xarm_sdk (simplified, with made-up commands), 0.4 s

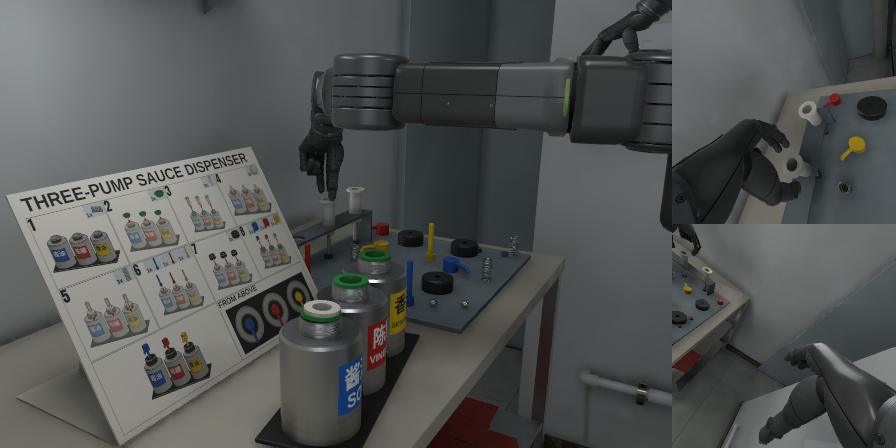R 630 -316 369, 0 0 -100, 83 56 0, 96, tips 15 -12 123, 21 106 124, 4 106 125, -13 107 122, -28 104 102. L 639 365 153, 0 0 -100, -99 17 0, 52, tips 15 -14 125, 24 -80 126, 6 -80 125, -10 -40 66, -21 -39 59. Base. Camera -482 796 421, 89 -36 -27, -37 -93 0
right.set_servo_cartesian([630.4, -316.4, 369.4, 179.9, 0.1, 124.1])
right.set_gripper_position(850)
right.move_thumb(14.9, -12.1, 123.1)
right.move_index(21.1, 105.7, 124.2)
right.move_middle(4.0, 106.3, 125.3)
right.move_ring(-12.5, 106.7, 121.6)
right.move_little(-28.2, 104.4, 102.2)
left.set_servo_cartesian([639.3, 365.0, 152.7, 179.9, 0.2, -99.5])
left.set_gripper_position(456)
left.move_thumb(14.9, -13.6, 124.7)
left.move_index(24.0, -79.8, 125.6)
left.move_middle(6.5, -80.4, 125.2)
left.move_ring(-9.6, -40.4, 65.7)
left.move_little(-21.0, -39.2, 59.3)
base.move(0.0, 0.0, 0.0)

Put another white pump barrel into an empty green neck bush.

right.set_servo_cartesian([630.3, -316.2, 369.5, 179.9, 0.1, 124.1])
right.move_thumb(14.9, -12.0, 123.1)
left.set_servo_cartesian([637.8, 365.7, 126.3, 179.9, 0.1, -99.4])
left.set_gripper_position(457)
left.move_thumb(14.9, -13.4, 124.7)
left.move_middle(6.4, -80.1, 125.2)
left.move_ring(-9.9, -40.2, 65.3)
left.move_little(-21.7, -39.2, 58.9)
